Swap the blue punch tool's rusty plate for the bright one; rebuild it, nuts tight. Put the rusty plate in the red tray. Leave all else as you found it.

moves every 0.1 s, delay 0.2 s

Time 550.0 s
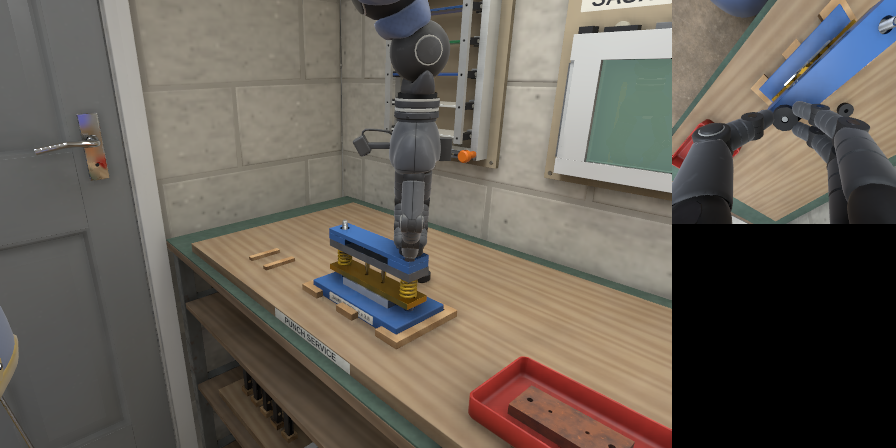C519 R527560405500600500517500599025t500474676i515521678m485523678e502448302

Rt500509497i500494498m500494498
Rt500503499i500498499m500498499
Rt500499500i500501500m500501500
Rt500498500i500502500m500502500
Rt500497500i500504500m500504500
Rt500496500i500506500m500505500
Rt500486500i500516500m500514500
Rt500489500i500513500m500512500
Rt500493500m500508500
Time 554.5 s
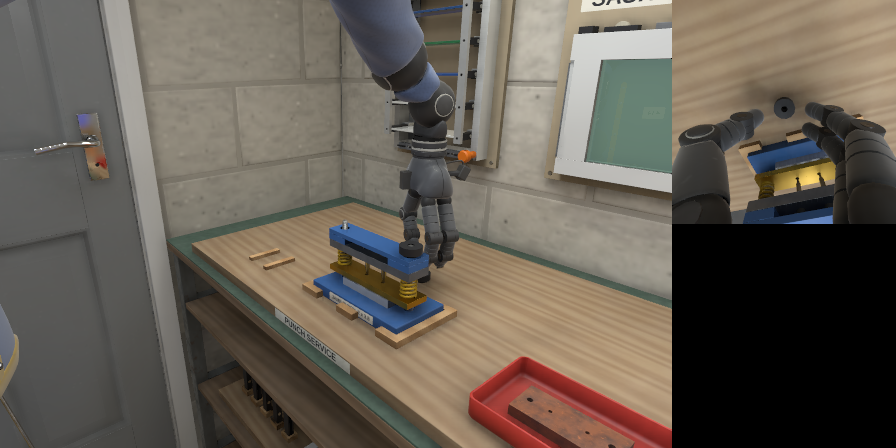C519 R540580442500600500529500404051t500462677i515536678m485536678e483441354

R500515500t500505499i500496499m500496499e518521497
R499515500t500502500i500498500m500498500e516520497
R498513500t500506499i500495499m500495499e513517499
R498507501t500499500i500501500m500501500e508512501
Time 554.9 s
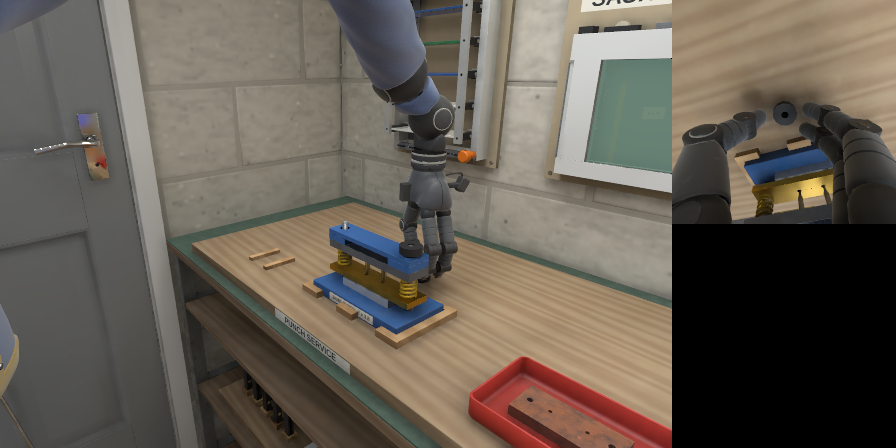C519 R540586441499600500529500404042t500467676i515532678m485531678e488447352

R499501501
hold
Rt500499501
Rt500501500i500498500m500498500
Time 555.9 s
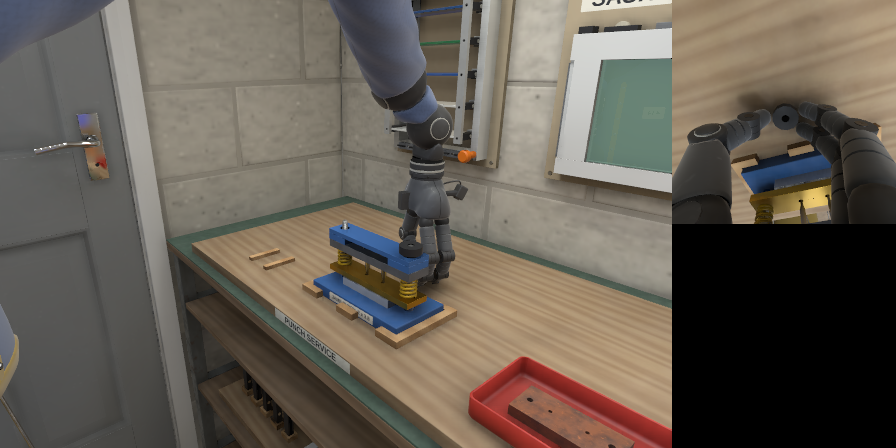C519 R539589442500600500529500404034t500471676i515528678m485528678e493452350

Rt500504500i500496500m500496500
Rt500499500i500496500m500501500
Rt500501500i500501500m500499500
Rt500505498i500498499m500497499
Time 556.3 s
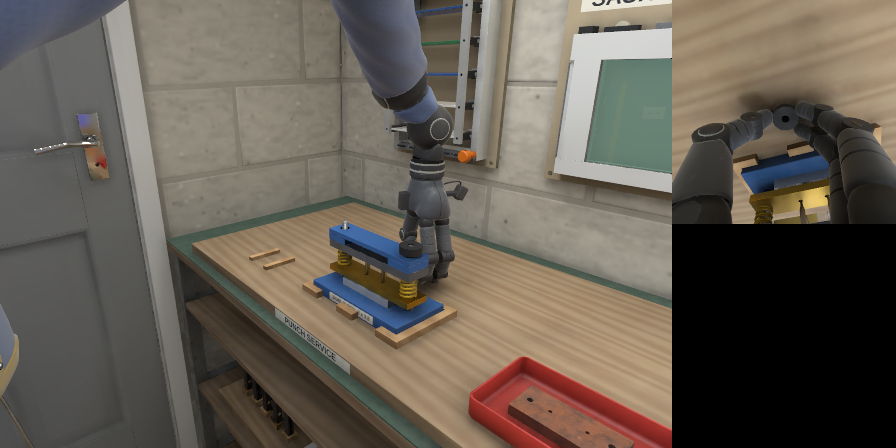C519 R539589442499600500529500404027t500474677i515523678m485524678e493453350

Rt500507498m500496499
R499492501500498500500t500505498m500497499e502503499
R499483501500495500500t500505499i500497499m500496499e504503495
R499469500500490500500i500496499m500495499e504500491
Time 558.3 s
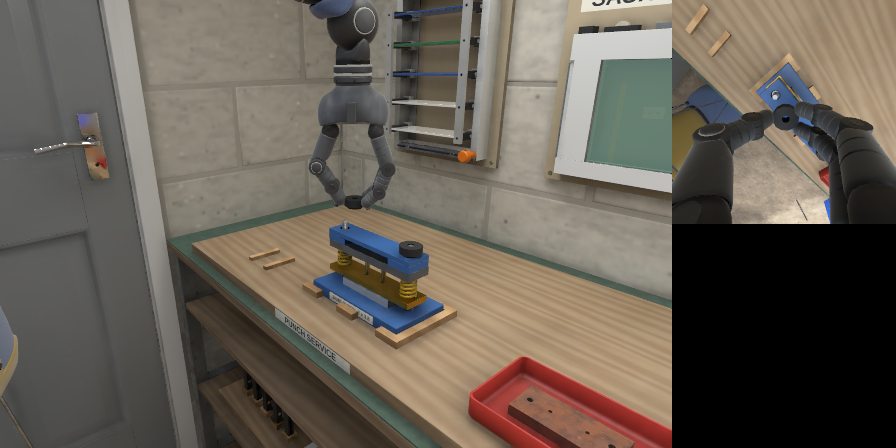C519 R506549431500600500600500493025t500476676i515523677m485524678e471419331

hold
hold
hold
R498500506
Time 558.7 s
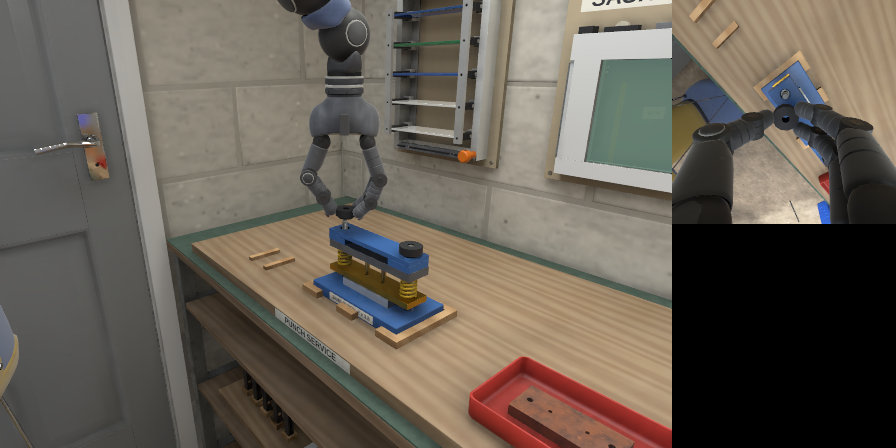C519 R503553431499600500600501497025t500476676i515523677m485524678e472420331

R498501511
R498501513
R499501512
R499503509
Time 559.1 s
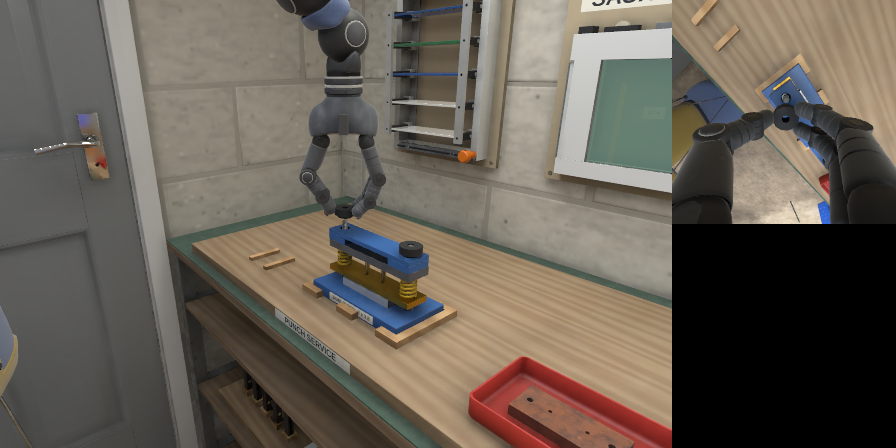C519 R503554433499600500600501497025t500476676i515523677m485524678e473421333

R499505505
R498504502
hold
hold
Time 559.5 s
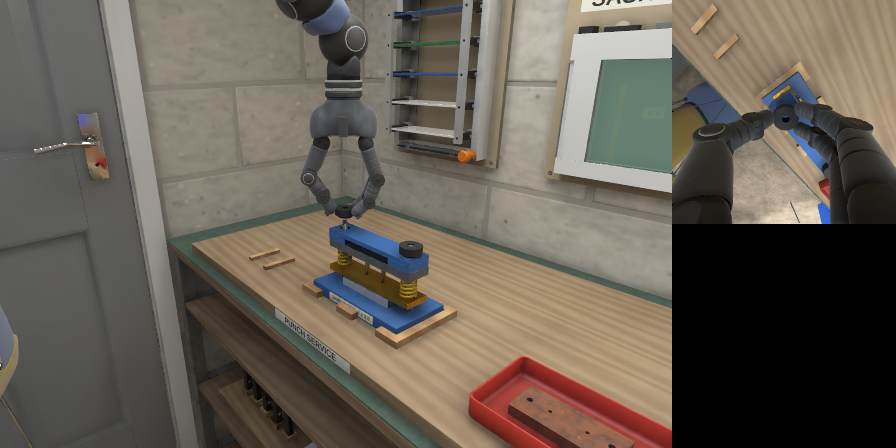C519 R503556436499600500600501497025t500476676i515523677m485524678e473422336

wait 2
R500500501
R500501501
R499502500
R499503500
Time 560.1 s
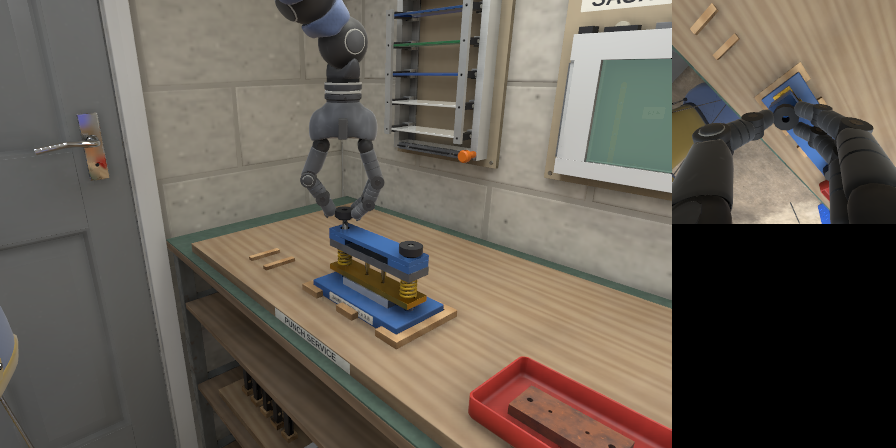C519 R503556437499600500600501497025t500476676i515523677m485524678e473423336

R499503501
R499503501
R499503501
R499502501
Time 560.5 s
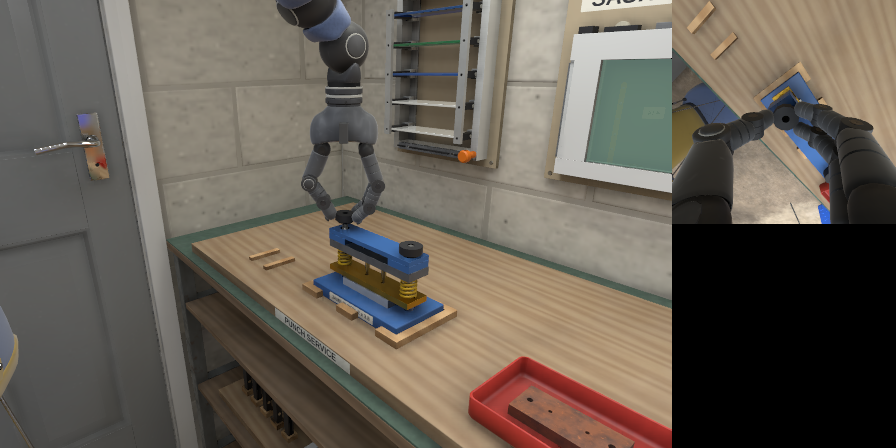C519 R503558437499600500600501497025t500476676i515523677m485524678e474423337

hold
R499499501
hold
hold
R499499501500504500500t500510498i500494499m500493498
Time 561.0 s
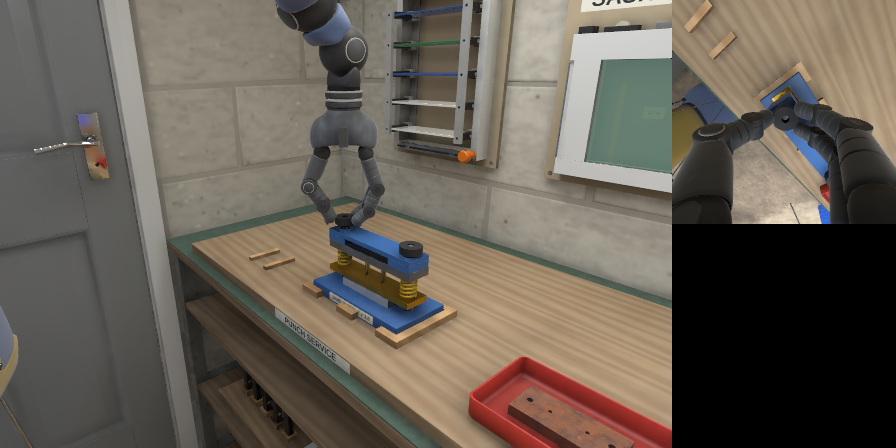C519 R503559436500600500600500497025t500475676i515522677m485524678e474424337

R498499501500510500500t500510497m500492498
R498500502500522500500
R498500502500533500500i500494498
R499500502499544500500
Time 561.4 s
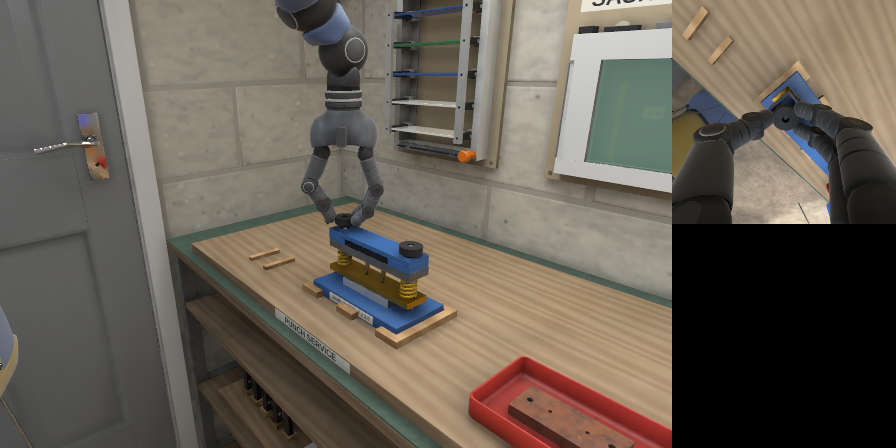C519 R503559436500600500599500486024t500476677i515522678m485524678e475424336

R499500502499551500500e519518497
R499500502500553500500
R499500502500552500500
R499500501500552500500
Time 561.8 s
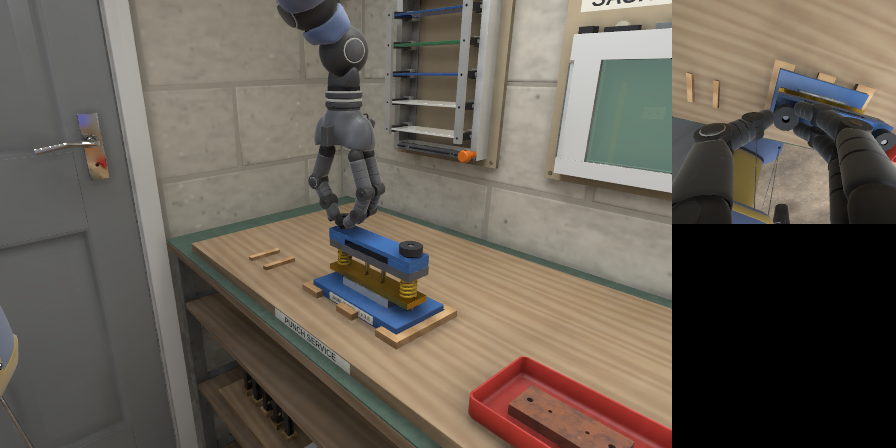C519 R503559437500600500570500428024t500476676i515522677m485524678e482430334

R499500501499552500500e516518498
R499500501499552500500
R499500501499552500500
R499500500500552500500
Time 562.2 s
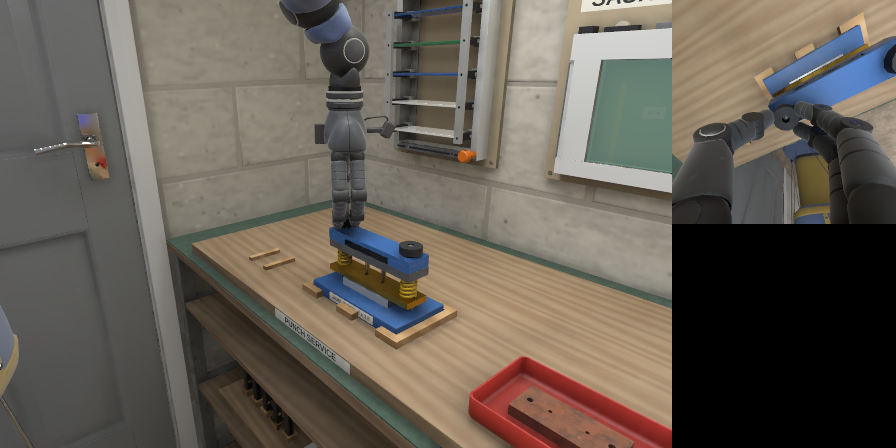C519 R504559437500600500491500400024t500476676i515522677m485524678e491439331

R499500500500552499500e514518498
R498500500499552499500
R498500500499552500500
R498500500500551500500e512518499
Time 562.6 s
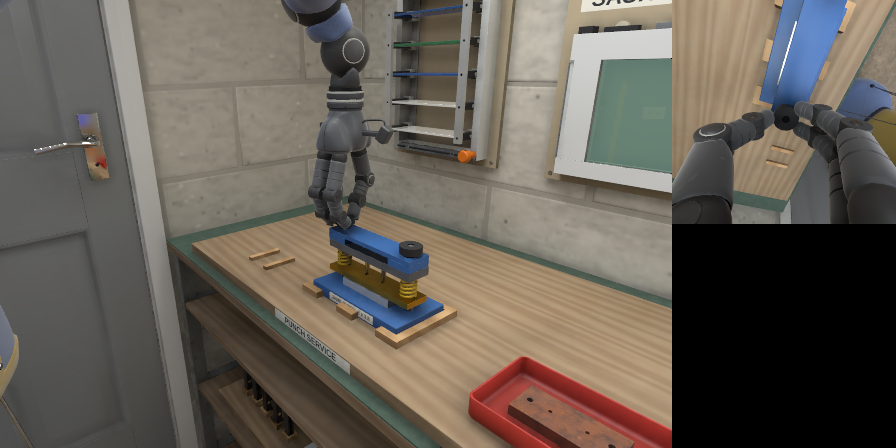C519 R504559437500600500425501434024t500476676i515522677m485523678e497446330

R498500500500550500500
R498500500499549500500
R498500500499549500500e509516501
R498499501500549500500
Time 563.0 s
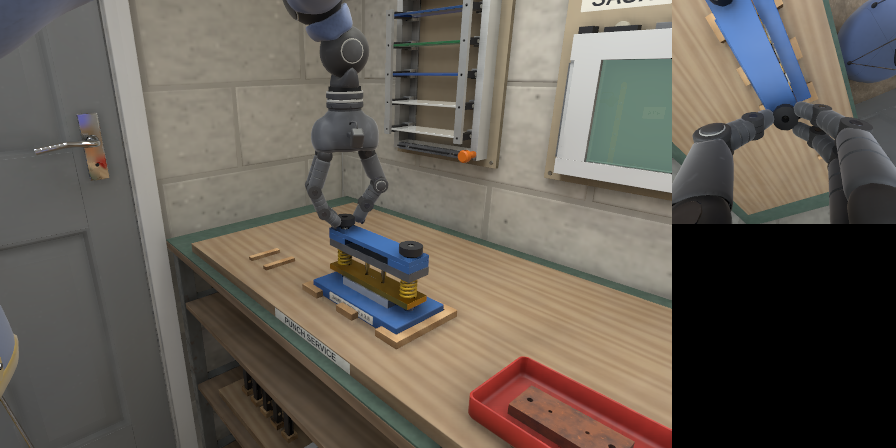C519 R504559436500600500400500503024t500476676i515522677m485523678e501453329

R497500500500549500500
R497500500499549500500e507514502
R497500501499547500500e503507503
R497499501500545500500e498496502
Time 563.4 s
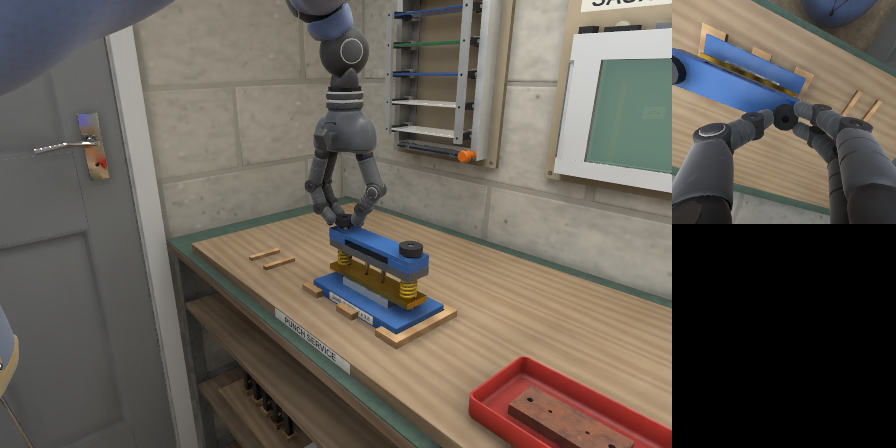C519 R504559436500600500421500561024t500476676i515522677m485523678e504458328

R497499501500544500500
R497500501500544500500e503507502
R497500501500545500500e500502502
R497499501500545500500e497496502
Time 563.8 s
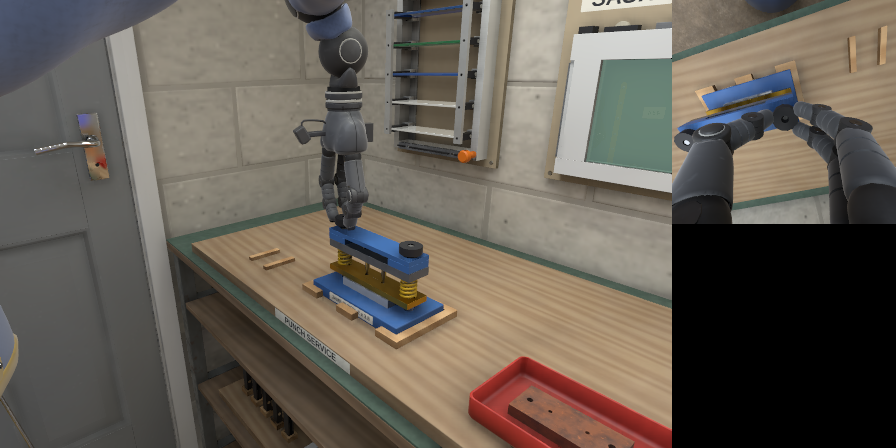C519 R504559436500600500484500599024t500475676i515521677m485523678e505459328

R497499502500545500500
R497500502500545500500e505510503
R497500502500545500500
R497499502500539500500e502504502
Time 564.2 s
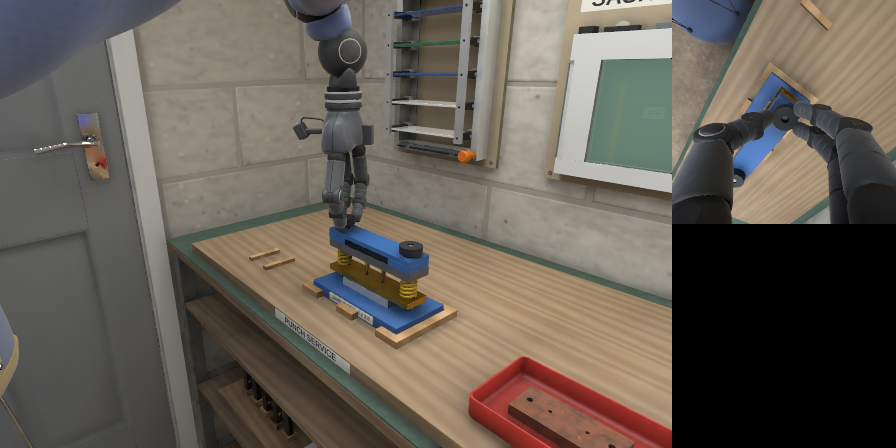C519 R503559436500600500541500591024t500475676i515521677m485523678e504458328

R498500502500523500500
hold
hold
hold
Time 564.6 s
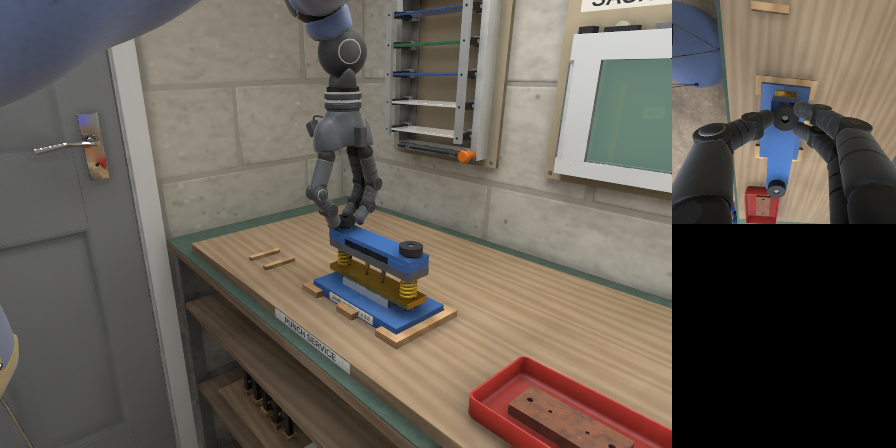C519 R503559436500600500577500564024t500476676i515522677m485523678e505460329

R499499501500500500500
hold
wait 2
R498499501500499500500t500508498i500496499m500495498e498497501
R497500502500498500500t500503499i500499499m500498499e496493502
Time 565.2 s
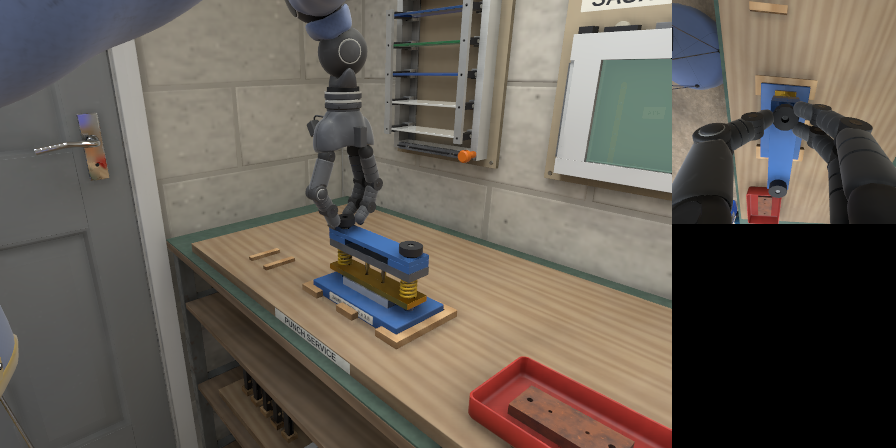C519 R503559436500600500577500563024t500476676i515522677m485523678e505460329

R497500502500495500500t500499500i500501500m500501500e494490502
R498499502500491500500t500498500i500502500m500502500
R498499501500479500500t500496500i500503500m500503500
R499499501500467501500t500496500i500504500m500504500
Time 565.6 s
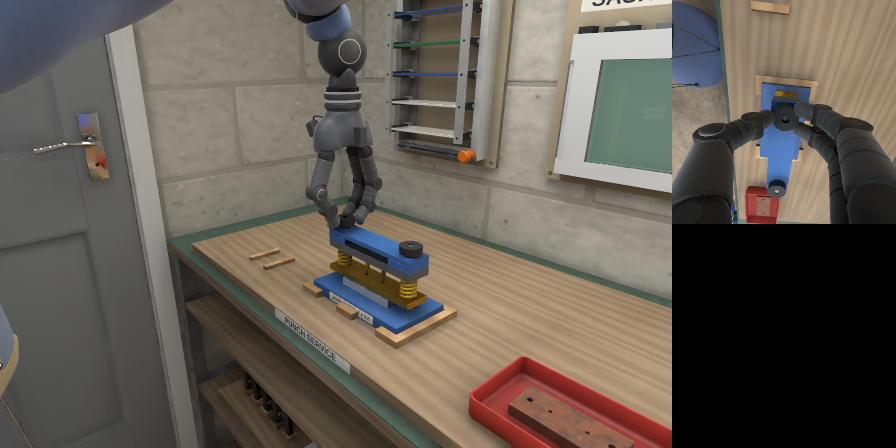C519 R503559436500600500576500565026t500475676i515522677m485524678e504457329

R499499501500457500500t500496500
R500499500501452500500t500498500i500503500
R500499500501450500500e493488501
R500498500500450500500i500502501m500501500
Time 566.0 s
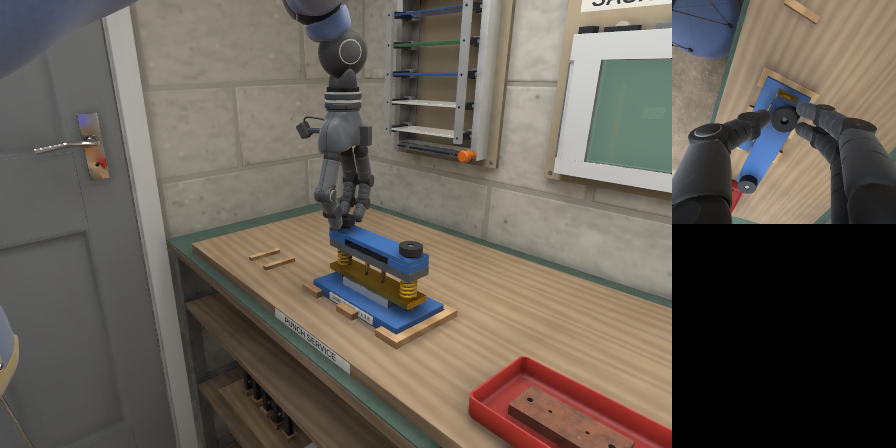C519 R503559436500600499541501591034t500470677i515526677m485528678e502454329

R499498501500449500500i500502501
R499499501500449500500e490487503
R500499500500449500500
R499499500500449500500e488485503
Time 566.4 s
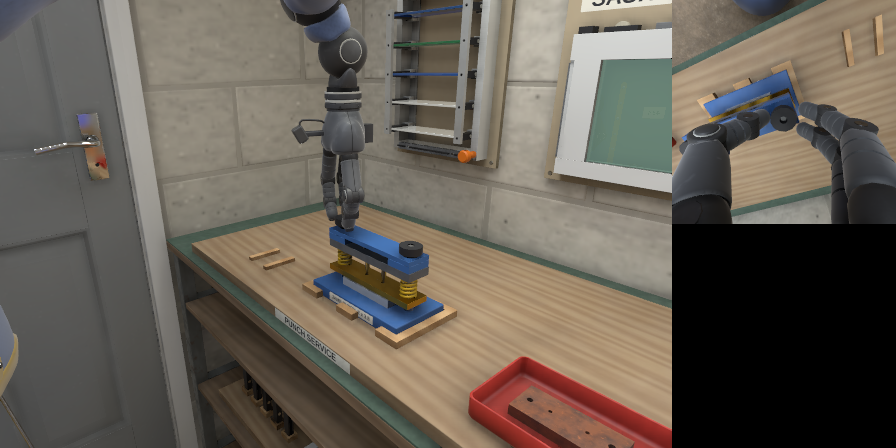C519 R503559436500600500468500595037t500470677i515529678m485529678e498448330

R499499501501449500500
R499499501501450500500e488485504
R499499501500450500500
R499498501500448500500
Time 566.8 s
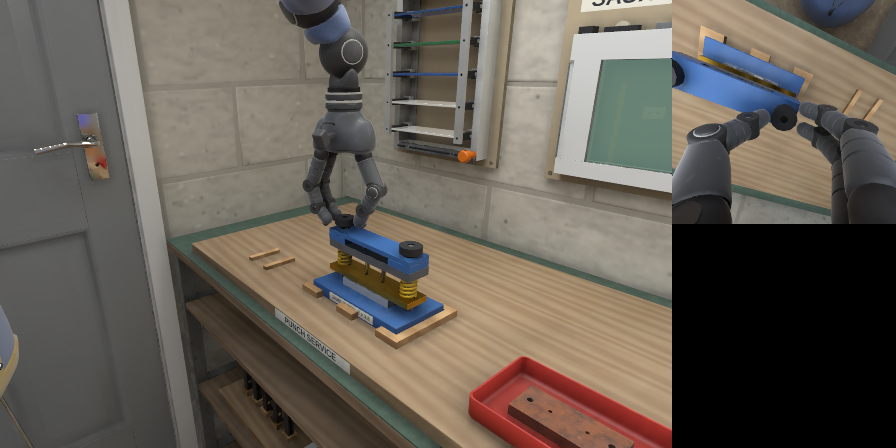C519 R504559436500600500412500547037t500470677i515529678m485529678e493441331

R498498501501447500500e485485505
R499499501501447500500
R499499501501447500500
R499499501500447500500e482485508
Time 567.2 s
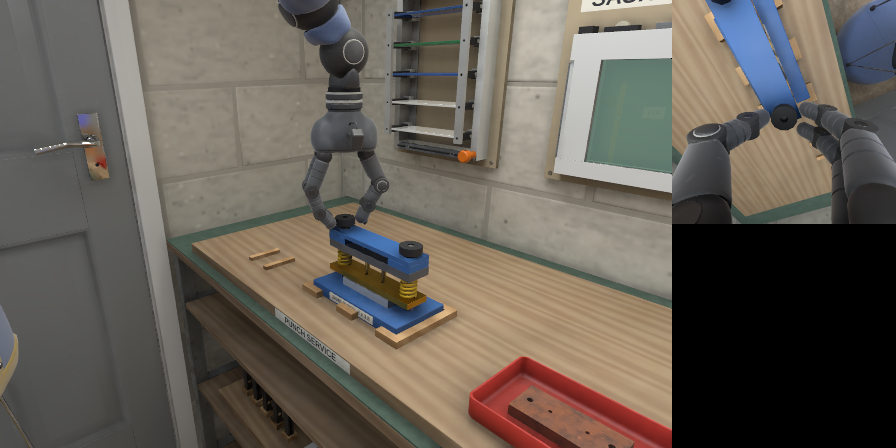C519 R504559437500600500404500474037t500470677i515529678m485529678e486434333

R499499501500447500500
R498498501500447500500
R498498500501447500500e481485509
R498499500501447500500
